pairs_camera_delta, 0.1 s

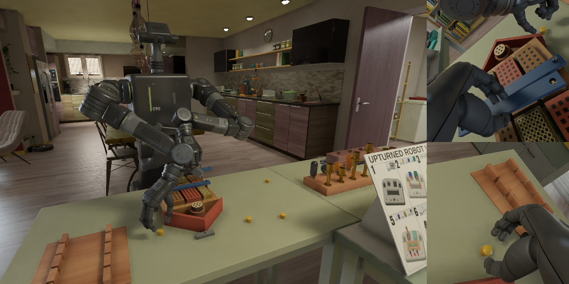R -164 249 704, 0 97 26, -73 18 -66, 35, tips 15 22 124, 24 72 125, 7 72 125, -10 40 66, -21 39 60. L -100 114 906, 1 97 26, -42 -23 88, 18, tips 14 -28 125, 25 -59 126, 6 -61 125, -10 -42 56, -22 -42 51. Base. Camera 462, -1 -97 -26

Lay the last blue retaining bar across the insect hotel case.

R: position x=+0 y=+0 z=+0 grip=+1 thumb thumb_x=+0 thumb_y=+1 thumb_z=+0 index index_x=+0 index_y=+0 index_z=+0 middle middle_x=+0 middle_y=+0 middle_z=+0 ring ring_x=+0 ring_y=+0 ring_z=+0 little little_x=+0 little_y=+0 little_z=+0 | L: position x=-24 y=+7 z=-3 rotation rx=+0.1 ry=+1.0 rz=+0.3 grip=-14 thumb thumb_x=+3 thumb_y=-20 thumb_z=-6 index index_x=-2 index_y=+10 index_z=-3 middle middle_x=-1 middle_y=+8 middle_z=-3 ring ring_x=+0 ring_y=+0 ring_z=+0 little little_x=+0 little_y=+0 little_z=+0 | base forward=+0 left=+0 turn_left=+0.0
